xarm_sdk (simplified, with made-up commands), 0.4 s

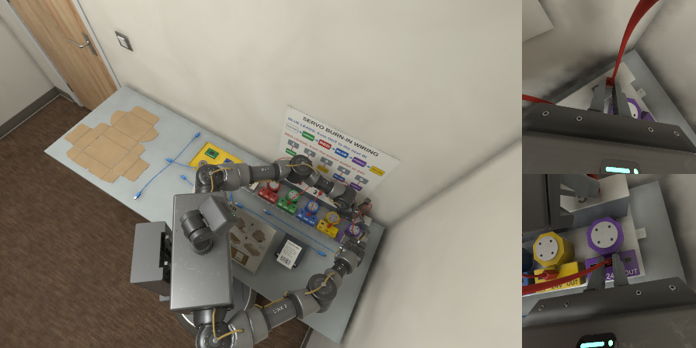R 720 90 64, 35 46 -82, 80 -60 0, 14. L 783 188 94, 62 9 -78, 13 -99 0, 14. Base. Camera 150 -236 1404, 11 47 -88, 99 -11 6
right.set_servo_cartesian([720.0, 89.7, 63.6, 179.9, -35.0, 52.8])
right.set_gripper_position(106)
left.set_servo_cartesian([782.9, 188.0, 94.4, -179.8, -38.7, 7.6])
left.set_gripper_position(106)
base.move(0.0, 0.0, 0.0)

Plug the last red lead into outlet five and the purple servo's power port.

right.set_servo_cartesian([719.2, 89.6, 62.3, 179.9, -35.0, 52.3])
right.set_gripper_position(222)
left.set_servo_cartesian([783.3, 187.1, 94.0, -179.8, -38.7, 7.6])
left.set_gripper_position(222)
base.move(-0.2, 0.0, 0.0)
